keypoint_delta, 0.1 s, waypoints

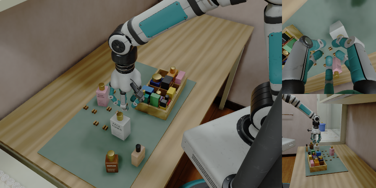R -42 626 623, 2 100 0, -89 1 46, 32, tips 0 -24 147, 23 -8 146, 14 19 146, -14 20 146, -23 -7 146. Base. Camera 1545, 1 69 73, 100 -1 0

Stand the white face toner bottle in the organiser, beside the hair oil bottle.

R480505488508499494500502497t500500500i500500500m500500500r500500500l500500500 B500500500
